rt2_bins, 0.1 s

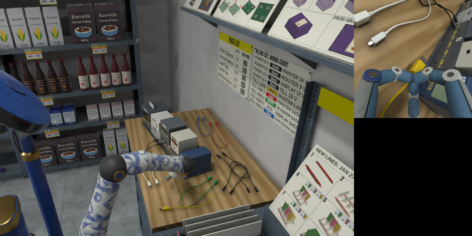R 506 247 906, 9 71 -70, 90 23 36, 1, tips 0 -10 132, 7 3 130, -7 5 132. Base. Camera 69 -774 1790, 36 81 -46, 91 -42 -2

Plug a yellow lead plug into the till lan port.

0 127 139 131 128 128 115 255 128 128 128 127 127 128 129 128 127 128 128 128
